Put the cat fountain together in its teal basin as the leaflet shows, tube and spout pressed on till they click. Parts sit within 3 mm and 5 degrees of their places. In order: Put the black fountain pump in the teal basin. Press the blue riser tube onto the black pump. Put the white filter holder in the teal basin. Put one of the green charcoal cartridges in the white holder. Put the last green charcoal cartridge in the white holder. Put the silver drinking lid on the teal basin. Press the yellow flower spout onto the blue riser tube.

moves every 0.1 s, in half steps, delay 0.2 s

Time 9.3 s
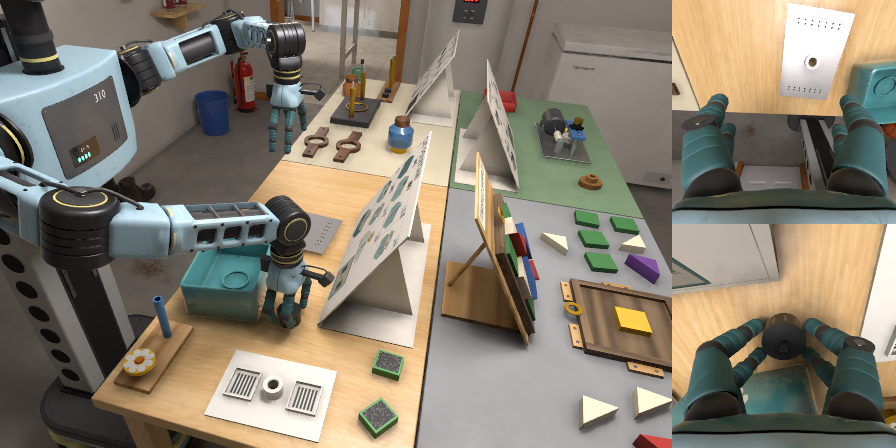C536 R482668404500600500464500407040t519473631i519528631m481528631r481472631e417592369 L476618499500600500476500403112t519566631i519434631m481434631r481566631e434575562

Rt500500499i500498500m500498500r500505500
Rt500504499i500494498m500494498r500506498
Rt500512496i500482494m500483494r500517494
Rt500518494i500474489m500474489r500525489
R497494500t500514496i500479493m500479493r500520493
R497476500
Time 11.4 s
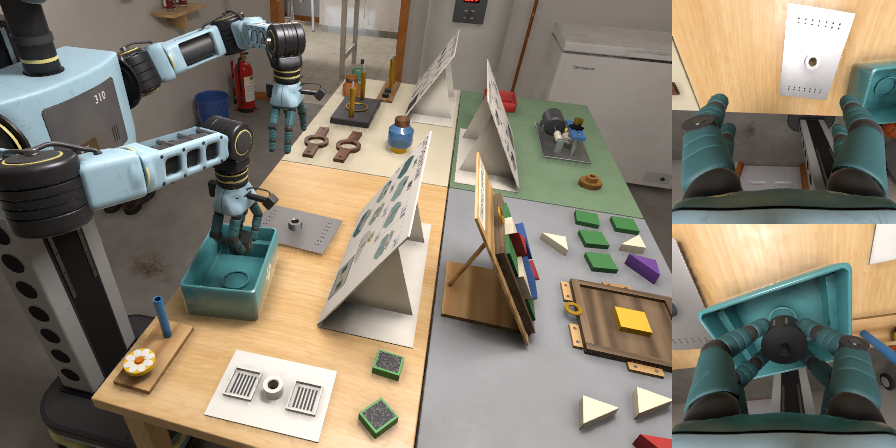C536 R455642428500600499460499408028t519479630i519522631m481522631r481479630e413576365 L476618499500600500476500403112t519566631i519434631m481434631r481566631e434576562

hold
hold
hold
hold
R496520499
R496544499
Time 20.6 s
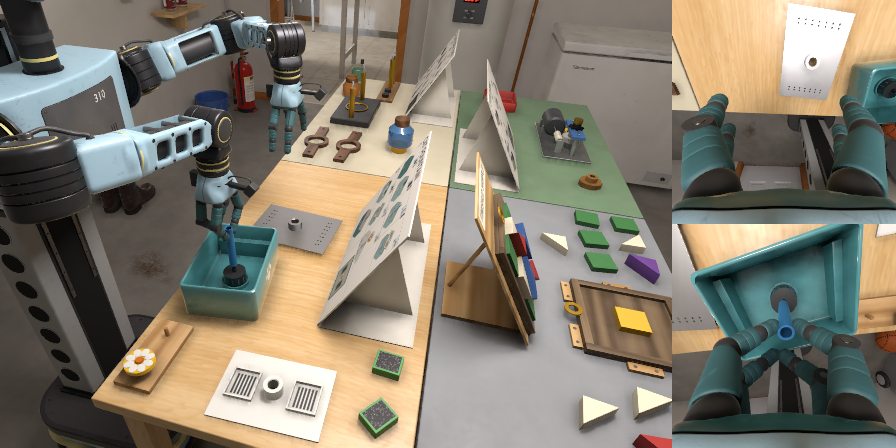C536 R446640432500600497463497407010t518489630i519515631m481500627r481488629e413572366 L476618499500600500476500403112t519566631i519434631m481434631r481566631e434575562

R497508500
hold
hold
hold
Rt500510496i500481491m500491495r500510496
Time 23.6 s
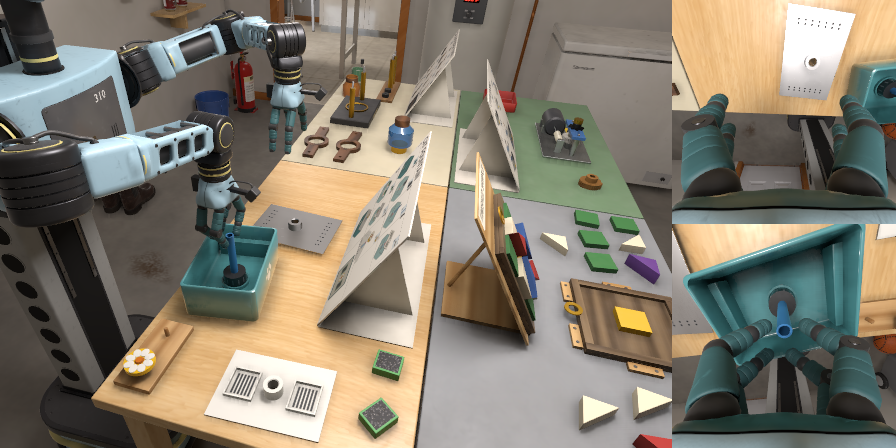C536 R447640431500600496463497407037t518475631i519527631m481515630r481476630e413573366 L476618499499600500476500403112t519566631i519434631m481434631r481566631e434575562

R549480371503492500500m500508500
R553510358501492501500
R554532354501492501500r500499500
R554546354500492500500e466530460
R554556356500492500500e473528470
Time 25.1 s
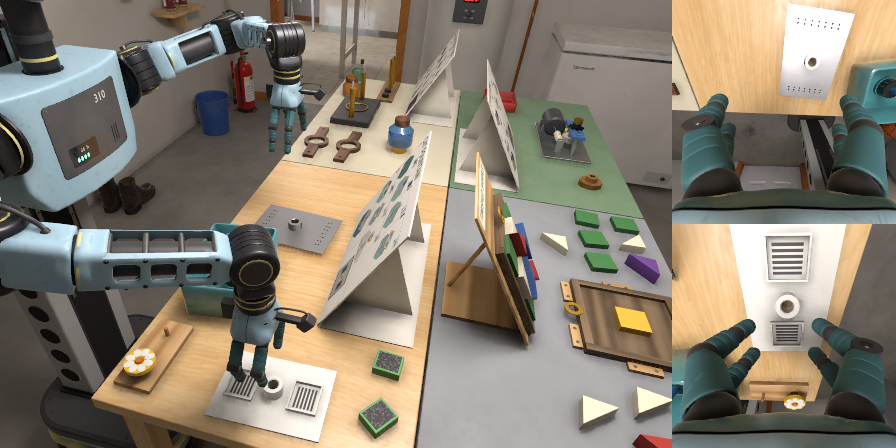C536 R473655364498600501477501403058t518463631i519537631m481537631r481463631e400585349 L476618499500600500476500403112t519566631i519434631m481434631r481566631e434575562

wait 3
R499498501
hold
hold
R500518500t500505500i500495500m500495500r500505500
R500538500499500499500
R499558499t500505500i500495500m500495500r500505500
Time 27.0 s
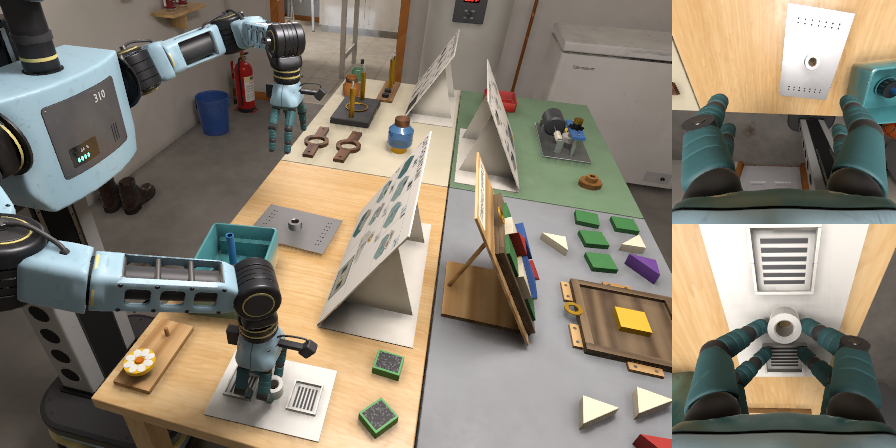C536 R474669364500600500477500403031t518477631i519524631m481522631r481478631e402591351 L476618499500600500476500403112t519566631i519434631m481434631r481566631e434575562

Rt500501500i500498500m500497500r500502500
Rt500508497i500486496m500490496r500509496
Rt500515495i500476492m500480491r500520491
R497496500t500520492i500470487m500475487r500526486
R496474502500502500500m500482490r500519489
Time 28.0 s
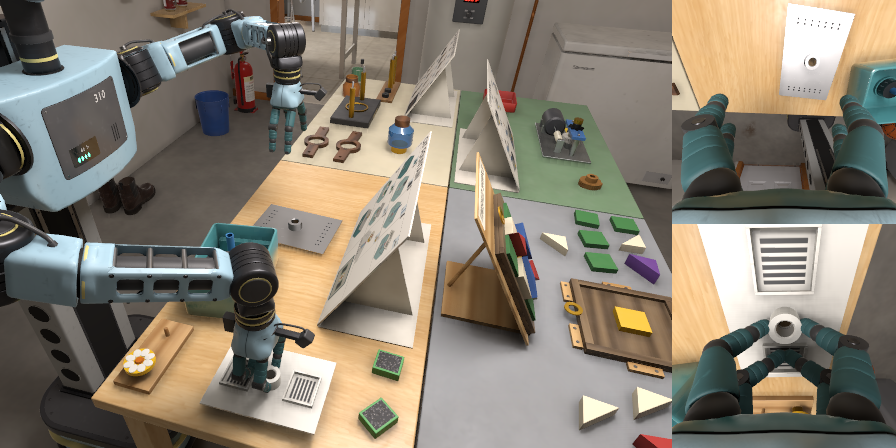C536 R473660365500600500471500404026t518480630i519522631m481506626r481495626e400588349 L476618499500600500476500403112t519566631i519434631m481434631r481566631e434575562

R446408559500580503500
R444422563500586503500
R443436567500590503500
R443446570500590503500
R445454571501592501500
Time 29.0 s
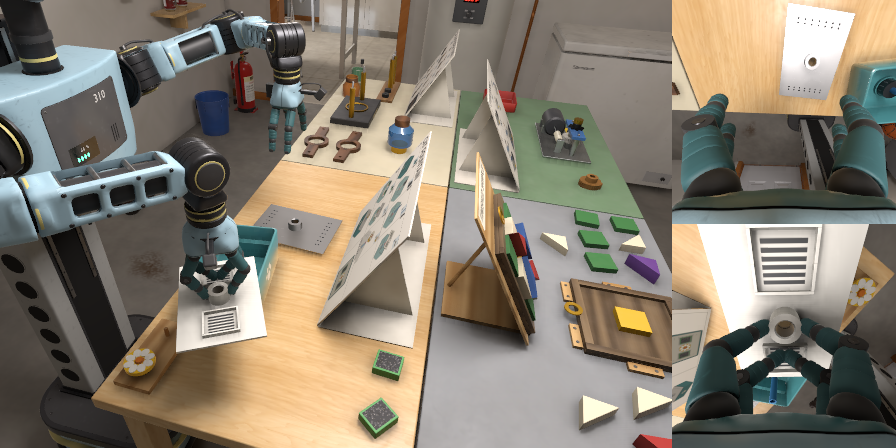C536 R453633388500600500402500482026t518480630i519522631m481506627r481495627e391574344 L476618499500600500476500403112t519566631i519434631m481434631r481566631e434575562

R481492526500532503500
R489496515
R495498506500506500500
hold
R497498500
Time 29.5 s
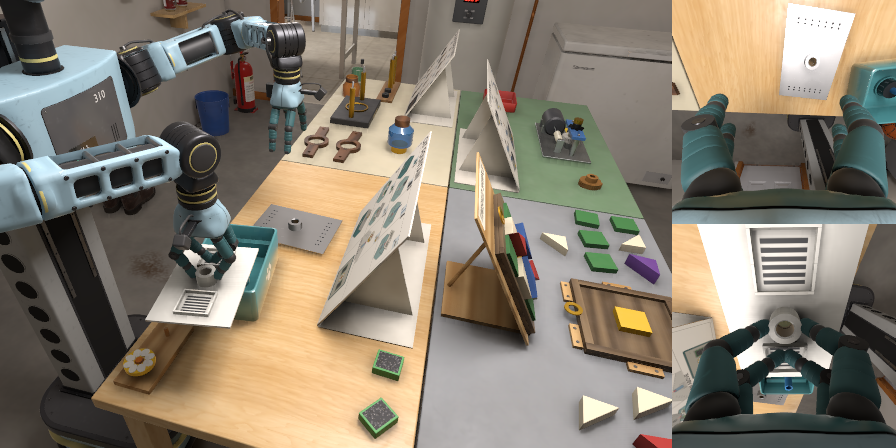C536 R449631395499600500401499511026t518480630i519522631m481506627r481495627e391571345 L476618499500600500476500403112t519566631i519434631m481434631r481566631e434575562

hold
R497498503
R499498518
R500498538
R501500564
R503500585501502501500
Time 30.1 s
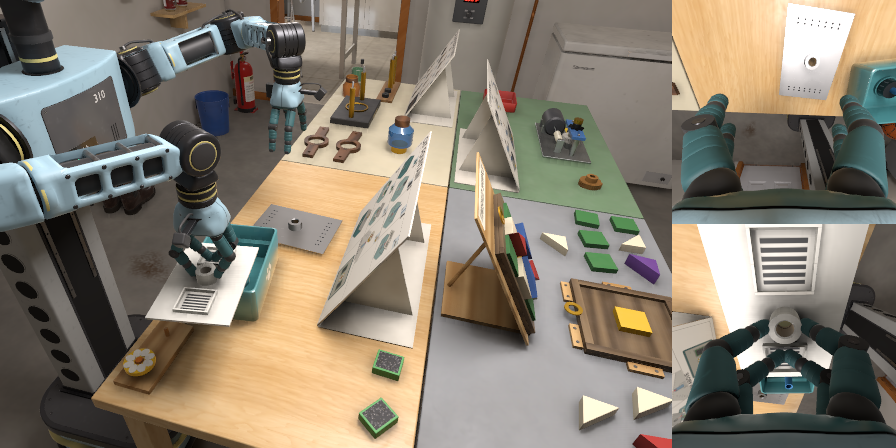C536 R449631397500600500401500511026t518480630i519522631m481506627r481495627e392571345 L476618499500600500476500403112t519566631i519434631m481434631r481566631e434575562

R505502600
R505504609
R504506613
R504506613e562488574
R504508602
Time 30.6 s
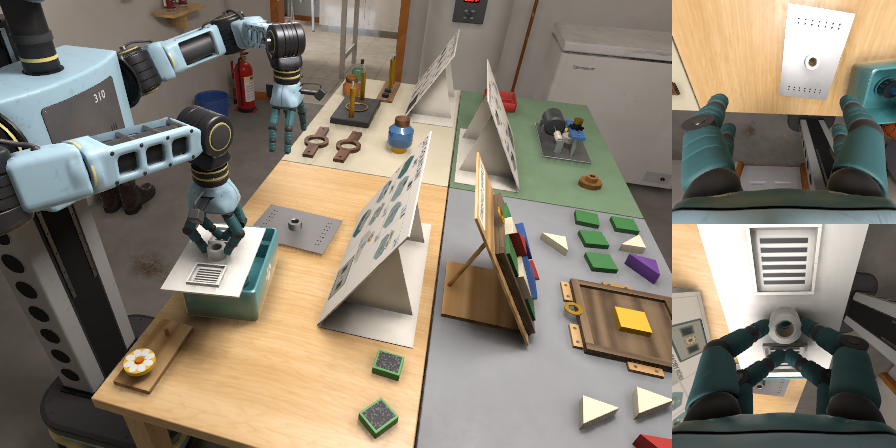C536 R450631414499600500401499512026t518480630i519522631m481506627r481495627e401569354 L476618499500600500476500403112t519566631i519434631m481434631r481566631e434575562

R502508586
R499506562
R500504541
R498504523
R499508510
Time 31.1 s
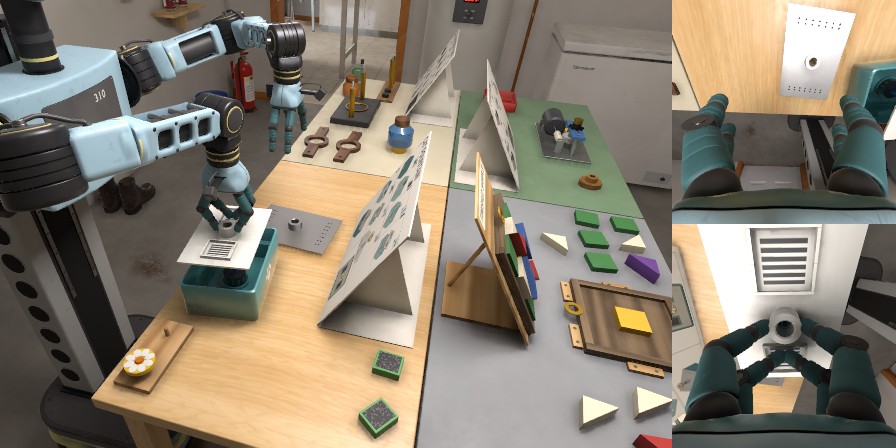C536 R451633432498600500401498512026t518480630i519522631m481506627r481495627e412568367 L476618499500600500476500403112t519566631i519434631m481434631r481566631e434575562

R497512503t501519493i500469486
R497514500
hold
R499506499
hold
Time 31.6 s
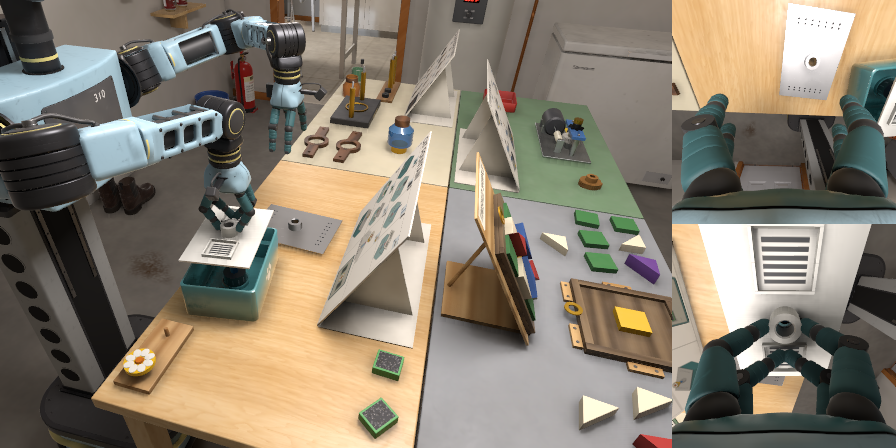C536 R452635434499600501401499512026t519480630i519522631m481506627r481495627e413569369 L476618499500600500476500403112t519566631i519434631m481434631r481566631e434575562

hold
R497500497
R497492497
R497484497
R499484499
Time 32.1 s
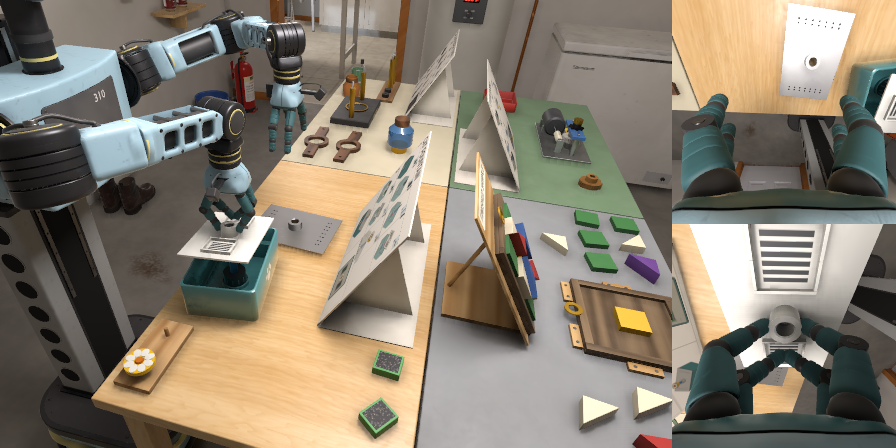C536 R452635434499600501401499512026t519480630i519522631m481506627r481495627e413569369 L476618499500600500476500403112t519566631i519434631m481434631r481566631e434575562

hold
hold
hold
hold
hold
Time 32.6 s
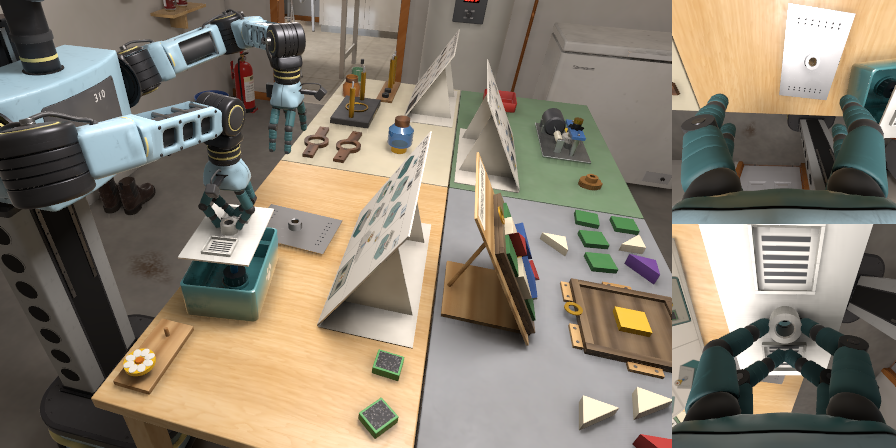C536 R452633434499600501401499512026t519480630i519522631m481506627r481495627e413568369 L476618499500600500476500403112t519566631i519434631m481434631r481566631e434575562

hold
R496498499
R496498496
hold
R497498497
hold
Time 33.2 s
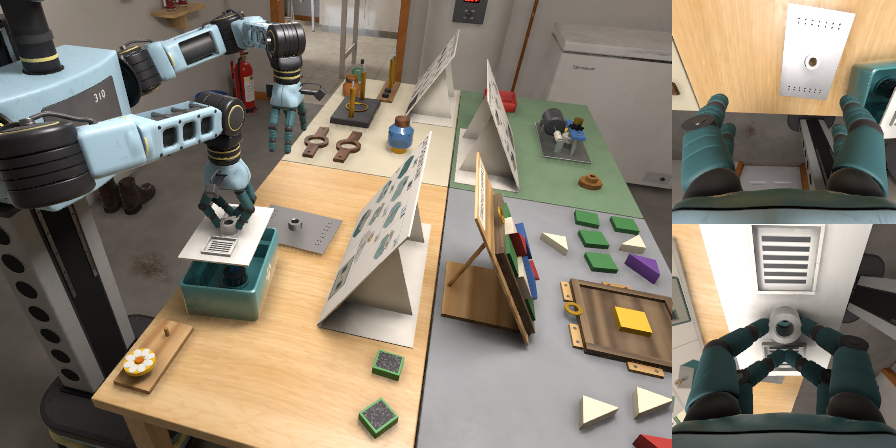C536 R451633434499600501401499512026t519480630i519522631m481506627r481495627e413568369 L476618499500600500476500403112t519566631i519434631m481434631r481566631e434575562

hold
R497500497503498500500
R497500497503496500500i501469486
R497502497503494500500i501469486
R497506497503496500500i501469486
R496510499t499518493i502469485
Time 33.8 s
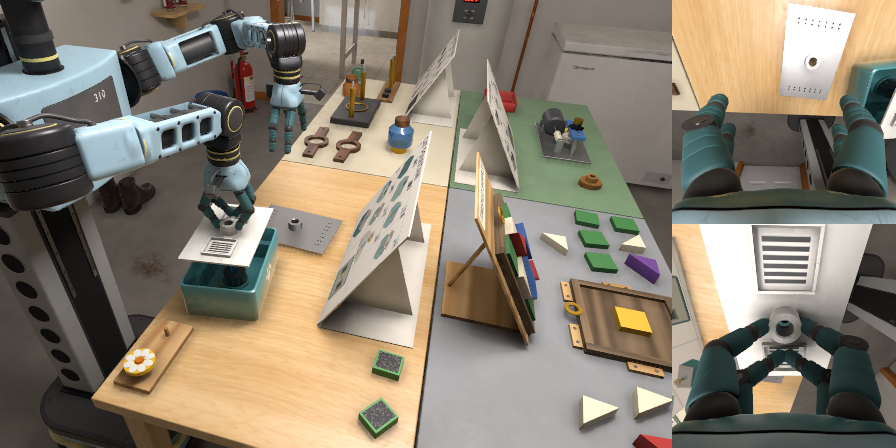C536 R451633434499600502401499511026t519480630i519522631m481506627r481495627e413568368 L476618499500600500476500403112t519566631i519434631m481434631r481566631e434575562

R496512499i502469485
R497510500i502469486
Ri502469486
Ri502469486
Ri502469486
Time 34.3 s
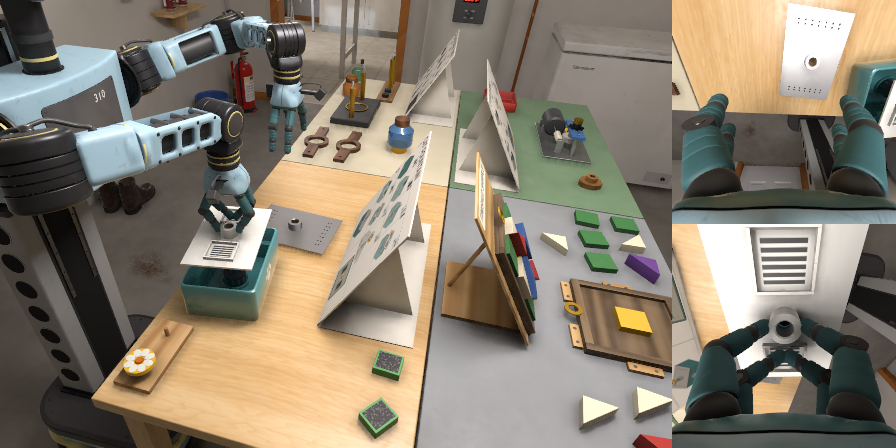C536 R451636434499600503400498509026t518480630i519522631m481506627r481495627e413570367 L476618499500600500476500403112t519566631i519434631m481434631r481566631e434575562

Ri502469486
Ri502469486
R497502497i502469486
R497516497499504501500i502469486
R499534499500506503500i502469485
R499548499i502469485
R499552499i502469486
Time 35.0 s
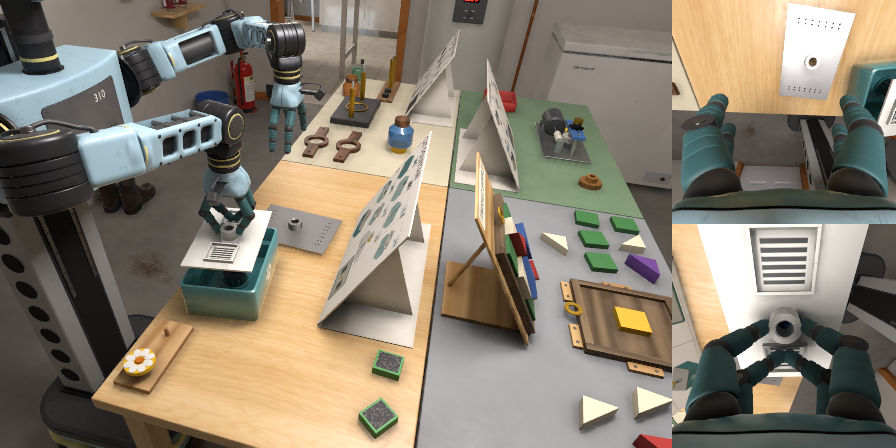C536 R451637434498600503401498510026t518480630i519522631m481506627r481495627e413570367 L476618499500600500476500403112t519566631i519434631m481434631r481566631e434575562

R499546499i502469486
R497534497i502469486
R499520499i502469486
R500510497i502469486
R500508497499500499500i502469486
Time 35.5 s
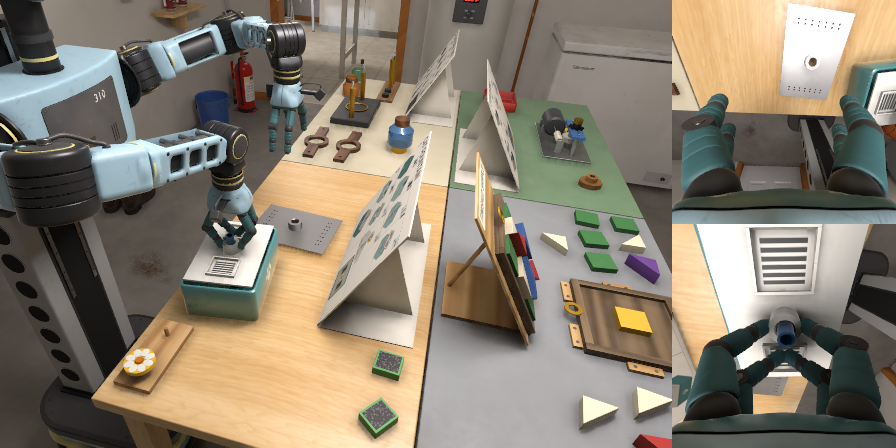C536 R451646434497600503401497512026t518480630i519522631m481506627r481495627e414574368 L476618499500600500476500403112t519566631i519434631m481434631r481566631e434575562

R497508497497500497500i502469486
R496508499i502469486
R496508502497500497500i502469486
Ri502469486
R497502500i502469486
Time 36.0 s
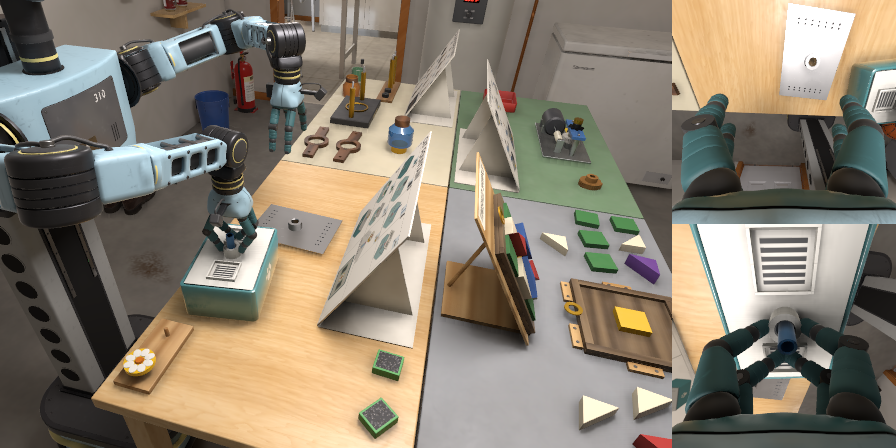C536 R452648433498600502401498512026t518480630i519522631m481506627r481495627e415575368 L476618499500600500476500403112t519566631i519434631m481434631r481566631e434575562

Ri502469486
Ri502469486
Ri502469486
Ri502469486
R497502500t500518494i501469485
R497520500i501469485
R497538500i501469485
R499544499i501469485
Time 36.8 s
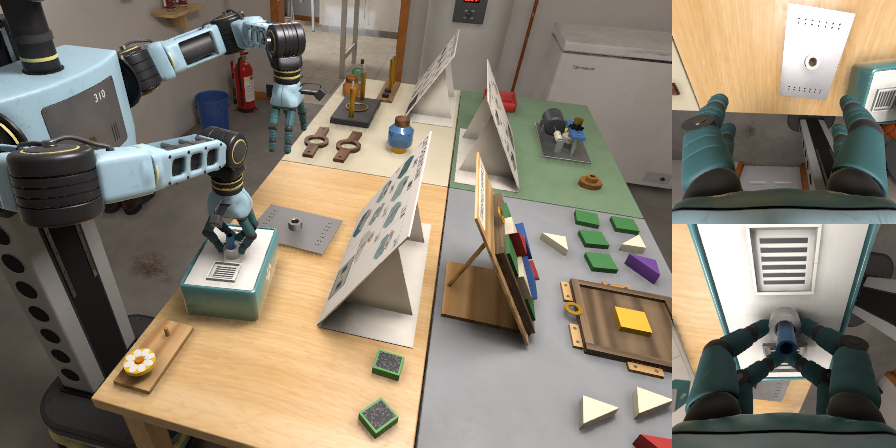C536 R451649434499600501401499512026t518480630i519522631m481506627r481495627e415575369 L476618499500600500476500403112t519566631i519434631m481434631r481566631e434575562

R497536497i501470486
R497522497i501470486
Ri501470486
Ri501470486
Ri501469486
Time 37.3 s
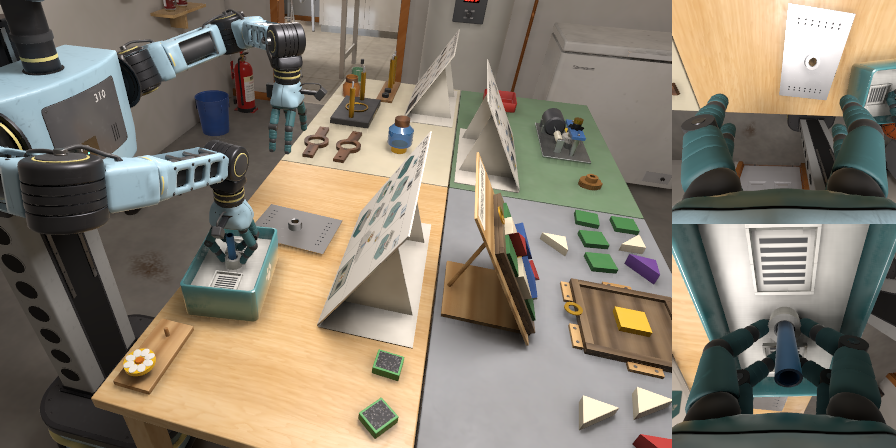C536 R451656434499600501401499512026t518480631i519522631m481506627r481495627e416579369 L476618499500600500476500403112t519566631i519434631m481434631r481566631e434575562

R499500499i501469486
Ri501469486
Rt500514495i501476490m500488494r500511494
Rt500505499i500492498m500496498r500504498
R499498499t500499500i500501500m500501500r500499500
Rt500497500i500503500m500503500r500497500
R499492499t500495500i500504500m500505500r500495500
R497474497t500482500i500516500m500523503r500476503
R495452490500502500500t500477500i500524500m500533504r500466504
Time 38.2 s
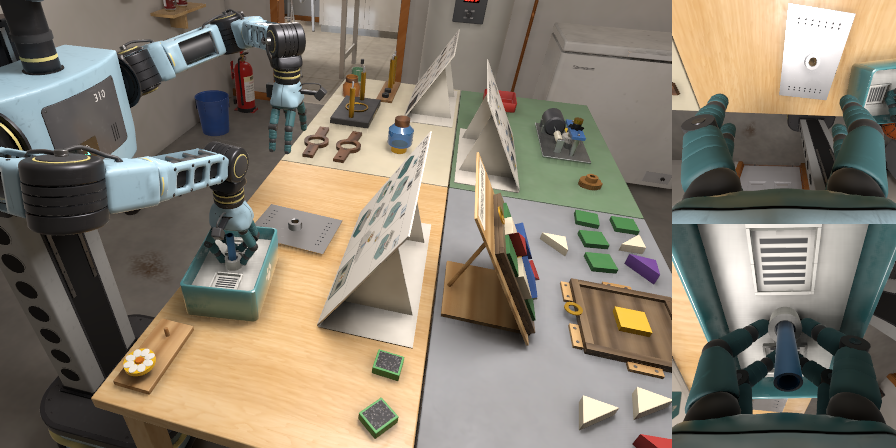C536 R451656434499600501401499512031t518478631i519525631m481508627r481493627e416579369 L476618499500600500476500403112t519566631i519434631m481434631r481566631e434575562

R490430464500506500500t501483500i500517500m500530503r500469503
R486420430500512500500m500519501r500480501e454458446
R489434391500516500500m500509500
R498458364500520500500m500504500
R510484348499524501500r500498500
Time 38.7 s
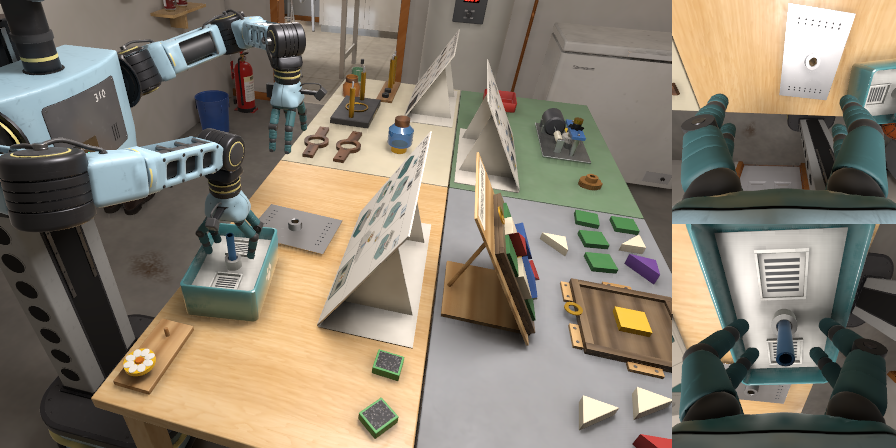C536 R451647429499600501401499515073t519456631i519545631m481540631r481460631e412574365 L476618499499600500476500403112t519566631i519434631m481434631r481566631e434575562

R524504342499526501500
R535516342499526501500m500501500r500499500
R547526344497526500500
R554532348497524500500
R561536349497524500500
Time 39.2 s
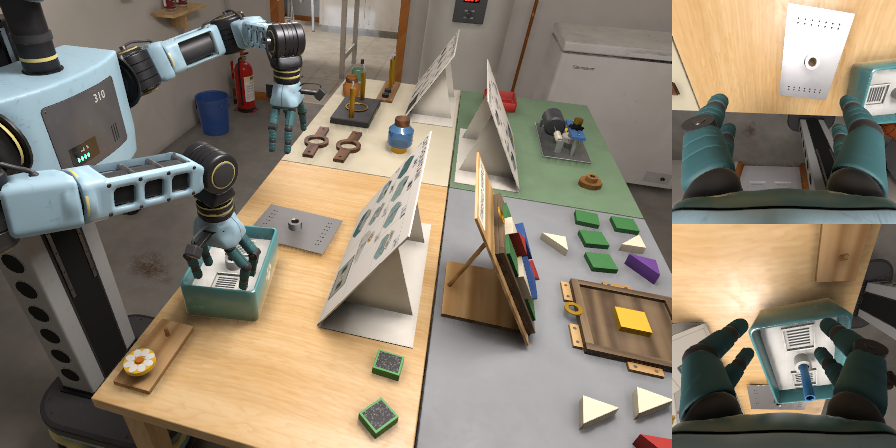C536 R454643401499600502405499530074t519455631i519545631m481544631r481456631e398574349 L476618499500600500476500403112t519566631i519434631m481434631r481566631e434575562

R567538352497526500500e506522500
R573538357497526497500
R573538369497524497500
R569536381497522497500
R560530403496518499500
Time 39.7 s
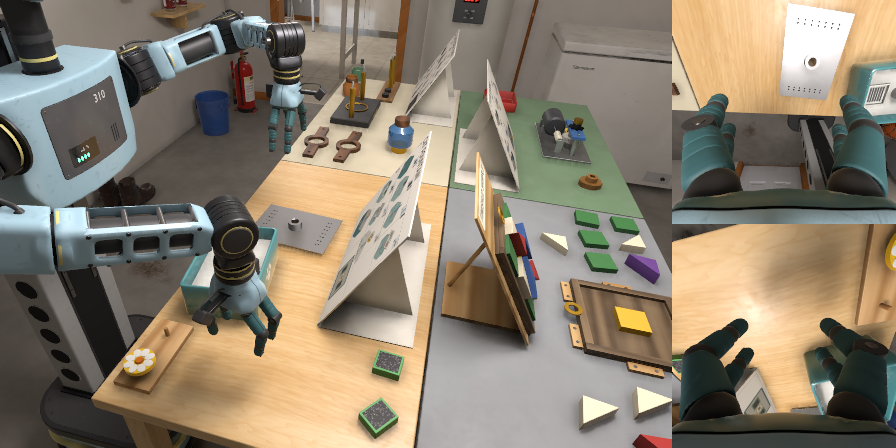C536 R466650372499600502411498546074t519455631i519545631m481544631r481456631e396579347 L476618499500600500476500403112t519566631i519434631m481434631r481566631e434575562

R547524426497514497500
R529514454497510497500
hold
R504502490497502497500
hold
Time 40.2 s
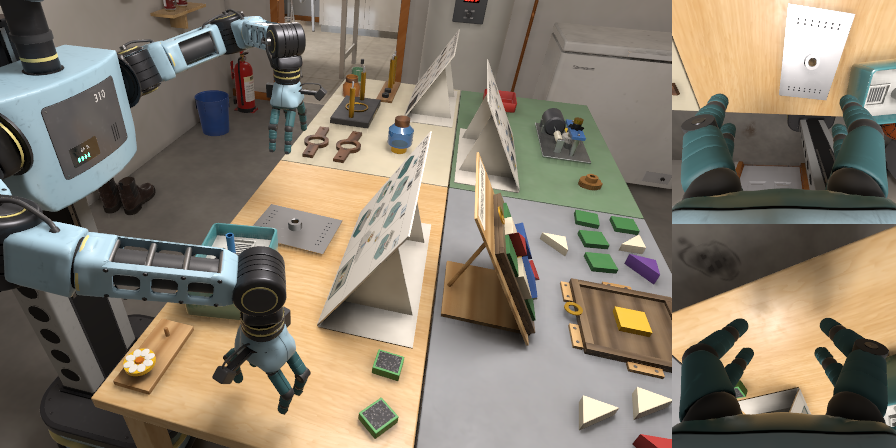C536 R478655353499600502417498556074t519455631i519545631m481544631r481456631e403584352 L476618499500600500476500403112t519566631i519434631m481434631r481566631e434575562

hold
hold
B501500501
B507498509
B518495524
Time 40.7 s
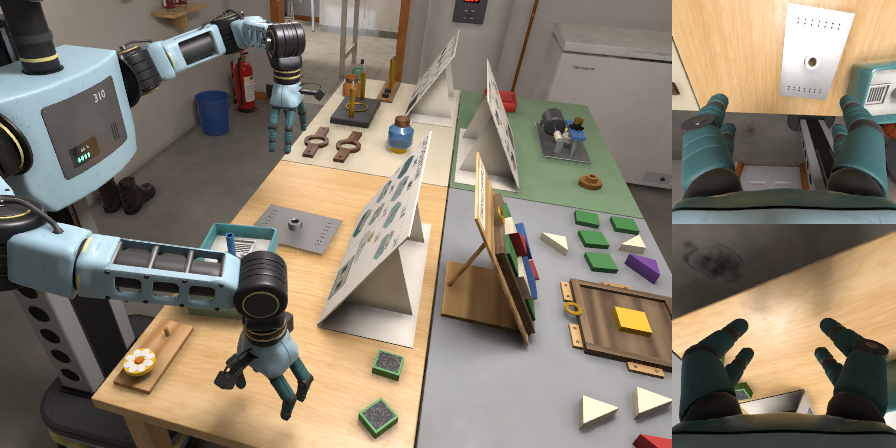C536 R479656352500600500418500557074t519455631i519545631m481544631r481456631e403585352 L476618499500600500476500403112t519566631i519434631m481434631r481566631e434575562

B530493539
B539491550
B544490555
B543490554
B536492546
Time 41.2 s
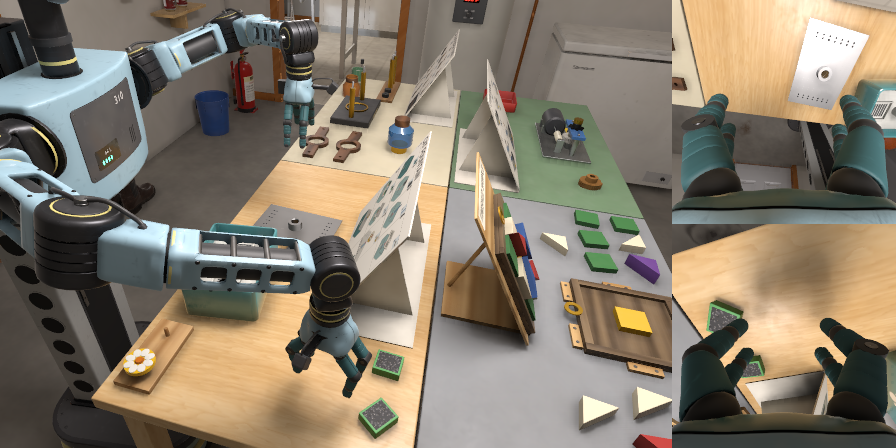C536 R506656363500600500411500546074t519455631i519545631m481544631r481456631e427585353 L484618508499600500489500401112t519566631i519434631m481434631r481566631e434575565

B526494534
B514497518
hold
hold
hold
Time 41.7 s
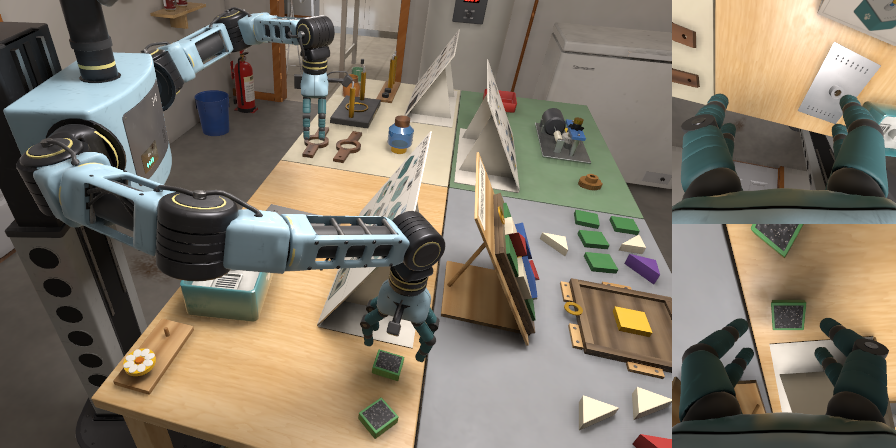C536 R531656377500600500406500534074t519455631i519545631m481544631r481456631e458584357 L490619518499600500502500400112t519566631i519434631m481434631r481566631e433575569

hold
hold
hold
hold
R496500499t500501500i500499500m500499500r500501500
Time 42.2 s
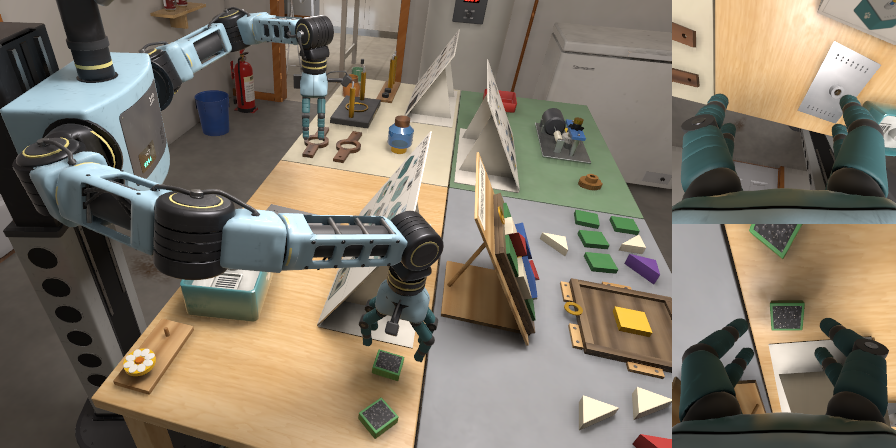C536 R531656377500600500406500534074t519455631i519545631m481544631r481456631e458585358 L490618518499600500502500400112t519566631i519434631m481434631r481566631e434575569

R491518497t500505500i500496500m500495500r500505500
R488540495
R487562493t500505500i500496500m500495500r500505500
R488570495t500505500i500496500m500495500r500505500
R493562496t500505500i500496500m500495500r500505500
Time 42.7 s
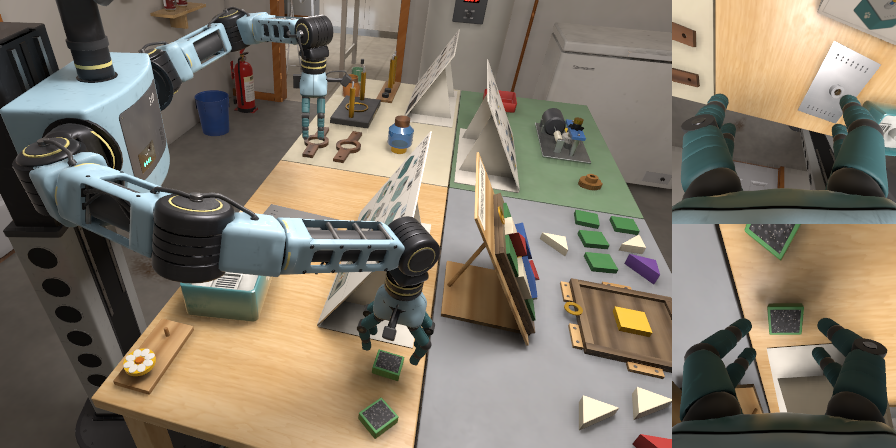C536 R530660377500600500406500534067t519459631i519542631m481541631r481459631e458586357 L490618518500600500502500400112t519566631i519434631m481434631r481566631e434575569

R494546497t500505500i500495500m500495500r500505500
R496526499t500505500i500495500m500495500r500505500
Rt500505500i500495500m500495500r500505500
R497504500t500505500i500495500m500495500r500505500
Rt500505500i500495500m500495500r500505500
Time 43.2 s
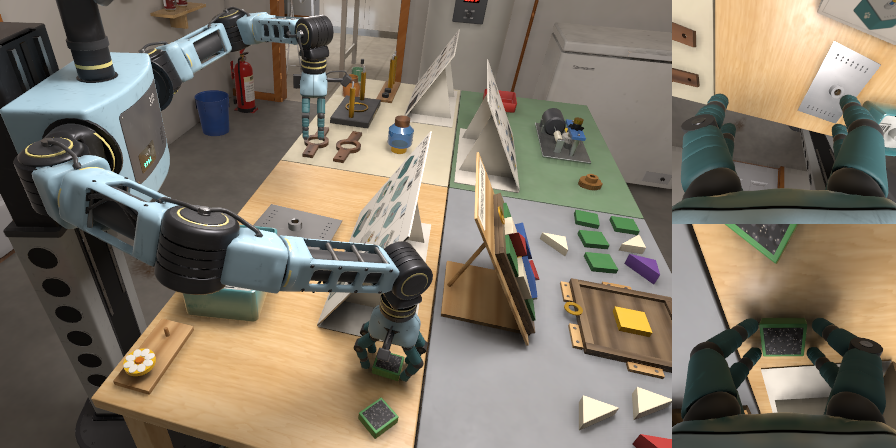C536 R529670376500600500406500534054t519467631i519536631m481534631r481466631e458591358 L490618518500600500502500400112t519566631i519434631m481434631r481566631e434575569

Rt500505500i500495500m500499500r500505500
Rt500503499i500495499m500495499r500505499
Rt500510497i500483496m500483496r500516496
Rt500517495i500472492m500471492r500527492
Rt500520494i500469490m500469490r500530490
hold
R499498501
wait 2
R489476500
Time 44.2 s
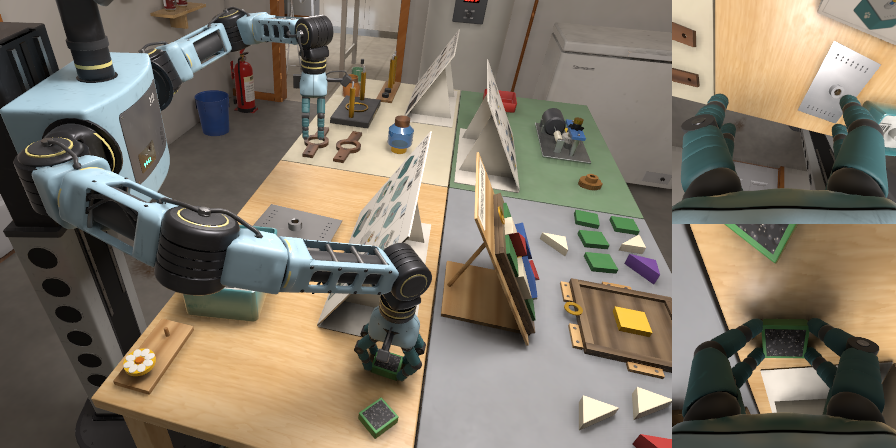C536 R529670376500600500406500534044t519472630i519532631m481531631r481470631e458591358 L490618518500600500502500400112t519566631i519434631m481434631r481566631e434575569

R476452499
R451428503500498500500
R424414508500496500500
R397412519500492500500
R382414530500492500500
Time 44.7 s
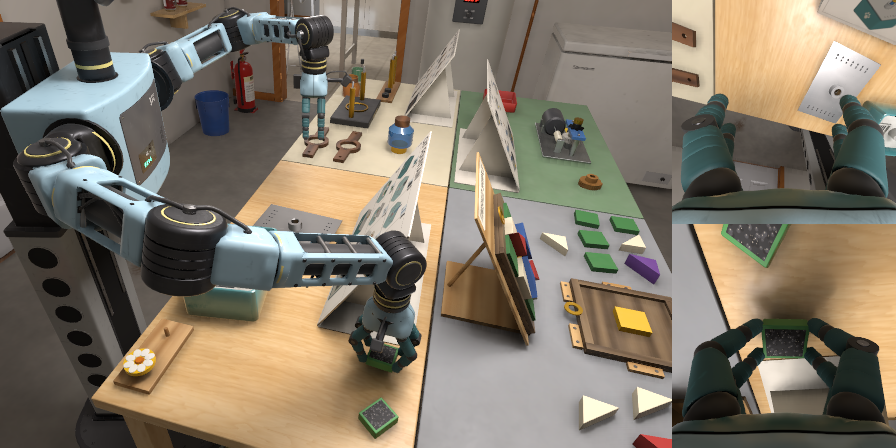C536 R525663376500600500406500534044t519472630i519532631m481531631r481471631e455588354 L490618518499600500502500400112t519566631i519434631m481434631r481566631e434575569

R376420543501490501500
R373424554502490504500e439470454
R376430565502490504500
R377434574502490504500
R381438584500490503500
